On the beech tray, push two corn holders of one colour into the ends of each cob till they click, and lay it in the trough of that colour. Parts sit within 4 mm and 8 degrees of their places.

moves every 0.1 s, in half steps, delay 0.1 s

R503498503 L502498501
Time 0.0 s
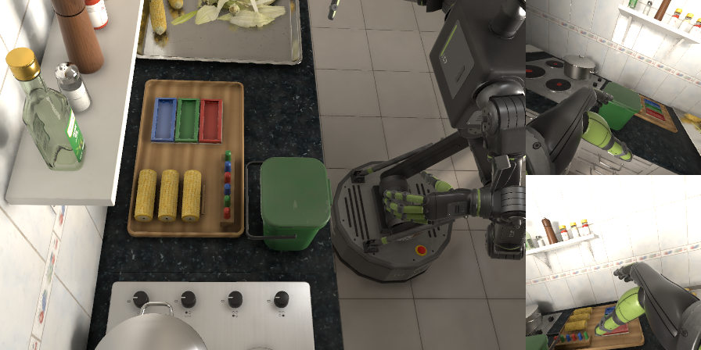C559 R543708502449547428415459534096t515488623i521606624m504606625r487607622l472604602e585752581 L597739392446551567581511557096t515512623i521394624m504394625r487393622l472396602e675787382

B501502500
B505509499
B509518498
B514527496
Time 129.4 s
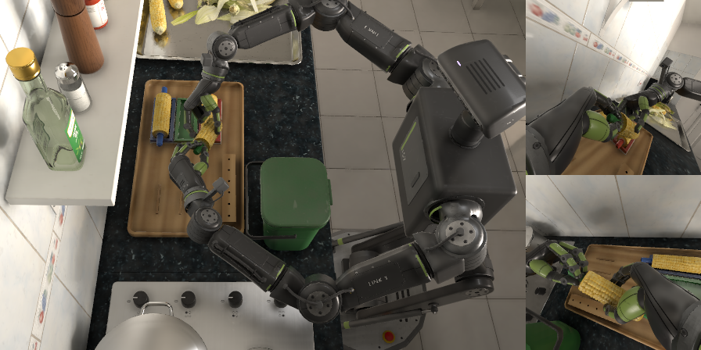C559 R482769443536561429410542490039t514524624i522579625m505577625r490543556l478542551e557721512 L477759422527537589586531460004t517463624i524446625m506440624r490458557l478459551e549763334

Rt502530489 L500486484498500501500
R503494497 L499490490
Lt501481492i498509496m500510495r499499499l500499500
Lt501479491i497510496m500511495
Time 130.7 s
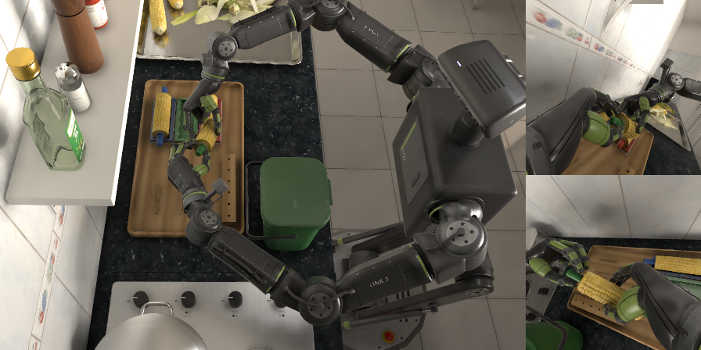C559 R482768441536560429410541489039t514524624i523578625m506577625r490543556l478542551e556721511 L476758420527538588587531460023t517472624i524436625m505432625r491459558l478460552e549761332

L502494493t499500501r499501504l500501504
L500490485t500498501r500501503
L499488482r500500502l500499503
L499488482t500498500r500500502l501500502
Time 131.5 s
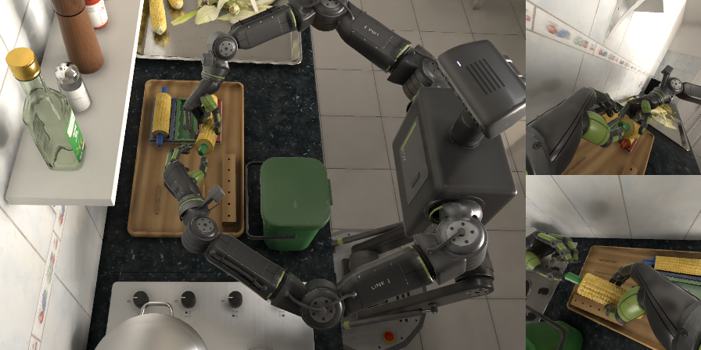C559 R482768442536561429409540488039t512523624i523577625m506578625r490543556l478542551e556721511 L475754413527538588587531460032t515477625i524430625m507430625r490460566l479461560e549760330

R480516542522498521500e500498500 L511484456492488494500
R476524552525496524500e503502503 L517486454490484494500
R476528558526496526500e503502505 L525492454488482495500
R474528560526496528500 L534498456488482493500
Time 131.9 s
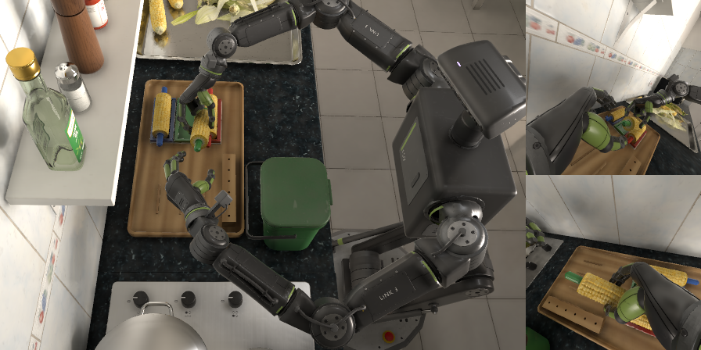C559 R476773452527576441404527491039t513523624i524577625m506577625r490543556l478542551e557720512 L477752404519543588591525468062t515492624i524415625m507415626r490460566l479461560e553756319

R474526558528496528500 L537500461487482491500
R473528557527496526500 L537500466490484492500e535460443
R473528557526496526500 L533500469490486494500e530462455
R475528556526496526500 L529500470490486494500
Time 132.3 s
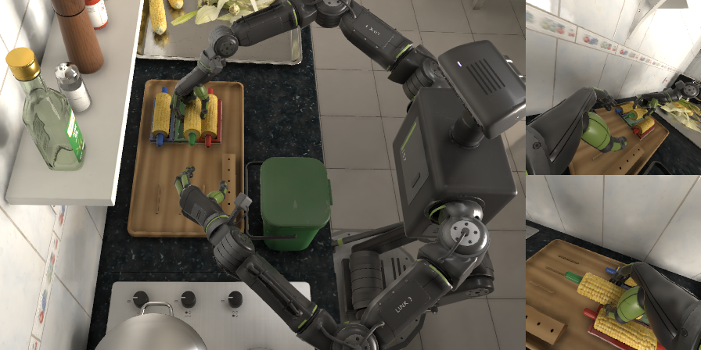C559 R470781465512590458401510492039t513523624i524577625m506577625r490543556l478542551e559721514 L484753396510549586596518479062t515492624i524415625m506415626r490460566l479461560e561749305

R480522549523498523500 L526500474492488494500
R485518539517498518500 L522498480493492496500
R491508521511498512500t506531489m499484495 L513498488496496499500
hold
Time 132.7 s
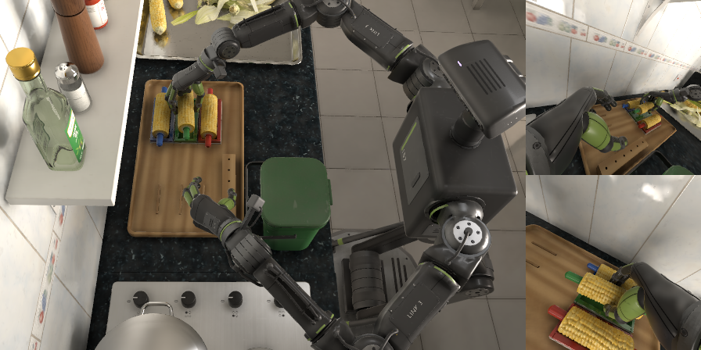C559 R464786476499596472401496490039t513523624i524577625m506577625r490543556l478542551e560723516 L488753391505554584598513485062t515492624i524415625m506415626r490460566l479461560e566743298

R502496499
hold
hold
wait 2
L504498501
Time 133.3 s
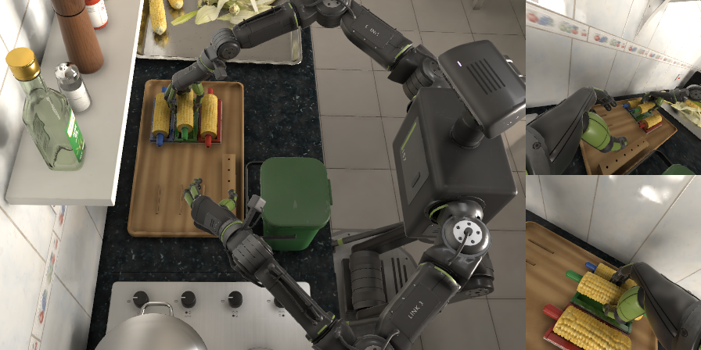C559 R464787476498596473401495490039t515523624i524578625m506577625r490543556l478542551e560723516 L488753391505554584598513486062t515492624i524415625m506415626r490460566l479461560e567742298

hold
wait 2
R502514501500502500500
R502530501499504498500
R502534501e489514490
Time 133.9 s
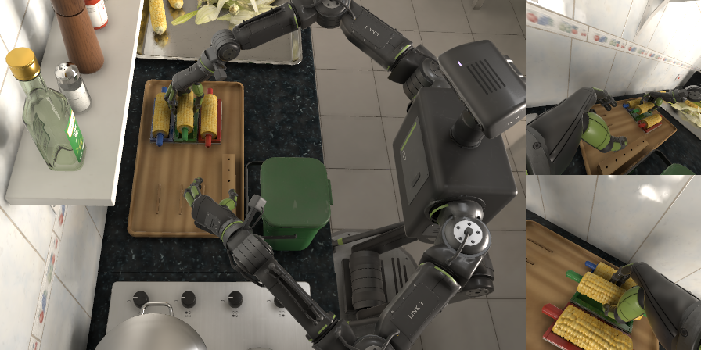C559 R464789476498596473401495491039t515523624i524578625m506577625r490543556l478542551e559723516 L488753391505554584598513486062t515492624i524415625m506415626r490460566l479461560e567742298

R502528499
R504520499
R504514499t503524493i499487498m500488497
Rt501508498i500496499m500496499
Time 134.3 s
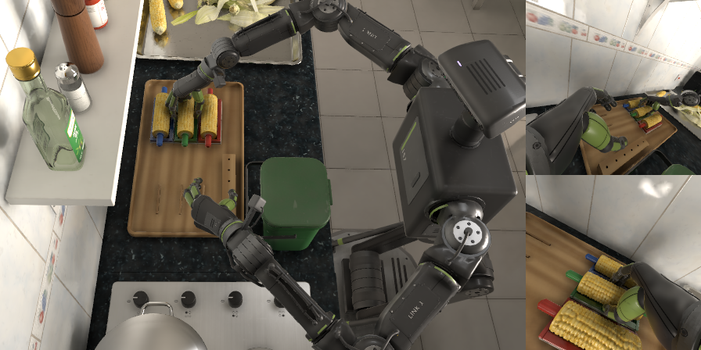C559 R464795476498596473400496492039t515523624i524578625m506577625r490543556l478542551e558726515 L488753391505554584598513486062t515492624i524415625m506415626r490460566l479461560e567742298

Rt500499500i500501500m500501500
Rt500497500i500503500m500503500
Rt500496500i500505500m500505500
Rt500492500i500505500m500506500r500498504l500499504
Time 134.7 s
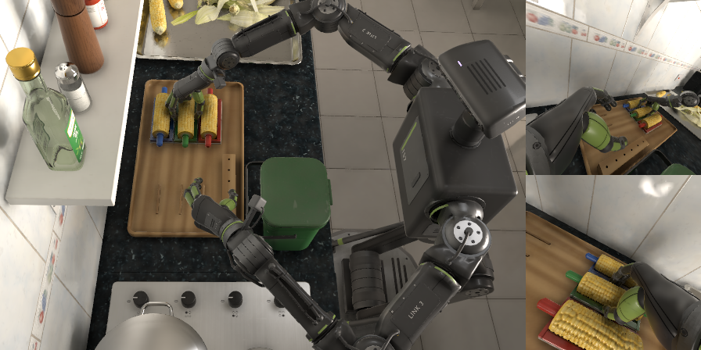C559 R464796477498596473400496492044t515520624i524580625m506579625r490543556l478542551e558726515 L488753391505554584598513486062t515492624i524415625m506415626r490460566l479461560e567742298

R502494499i500501500m500506500r500499503l500499503
R502480499t500496500i500497500m500506500r500498507l501498506
R502460501t501492500i500502500m500512500r500499504l500500503
R508440506495500503500t501483500i500514500m500520499l500500503
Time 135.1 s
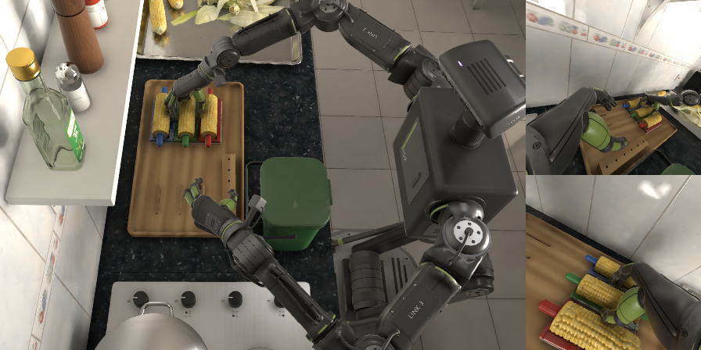C559 R464793476498596473400496492054t514514624i524581625m506584625r490541561l478540555e558726515 L488753391505554584598513486062t515492624i524415625m506415626r490460566l479461560e567742298

R514424513489500507500m500511500r500500502l500500502
R527418532482498509500t500490500m500504500r500500502e545490544 L504496501
R537418548478498512500r500500502e558498555
R541428553478498512500m500498500r500500502l501500501e562508554
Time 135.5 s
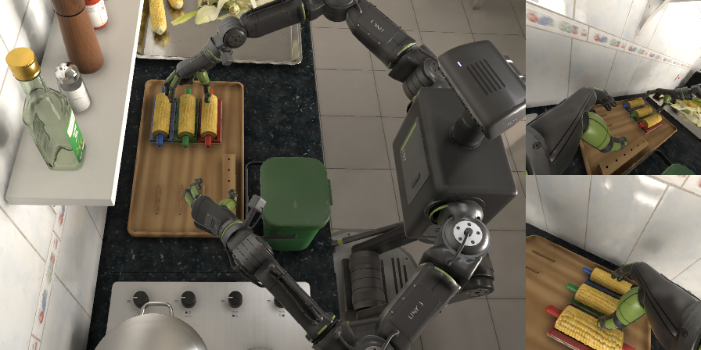C559 R467777481493593464401489492084t515498624i524596625m506597625r490540564l478540558e565722521 L488753391505554584598513486062t515492624i524415625m506415626r490460566l479461560e567742298

R537440546480498509500r500500502
R528452536484498508500
R521462525489500505500l500499501
R514478513494500502500
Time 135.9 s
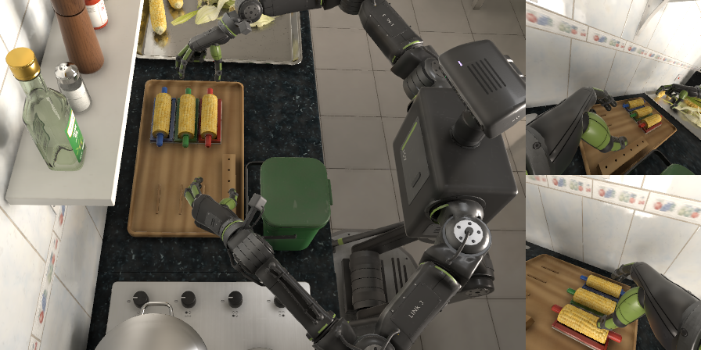C559 R474765490487587452402481493083t515498625i524596625m506596625r490540566l479540559e577724532 L488753391505554584598513486062t515492624i524415625m506415626r490460566l479461560e567742298

hold
hold
hold
hold
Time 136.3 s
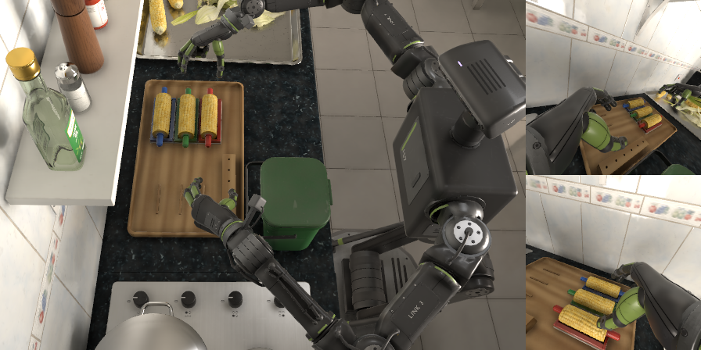C559 R475764491487586450402481493083t515498625i524596625m506596625r490540566l479539560e579724533 L488753391505554584598513486062t515492624i524415625m506415626r490460566l479461560e567742298

hold
hold
hold
hold
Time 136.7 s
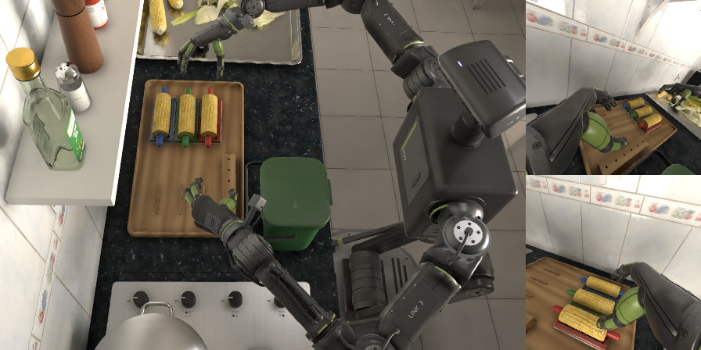C559 R475764491487586450402481493083t515498625i524596625m506596625r490540566l479539560e579724533 L488753391505554584598513486062t515492624i524415625m506415626r490460566l479461560e567742298

hold
hold
hold
hold
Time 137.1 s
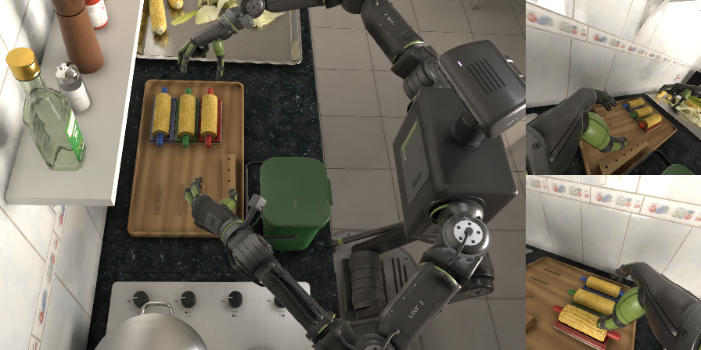C559 R475764491487586450402481493083t515498625i524596625m506596625r490540566l479539560e579724533 L488753391505554584598513486062t515492624i524415625m506415626r490460566l479461560e567742298

done
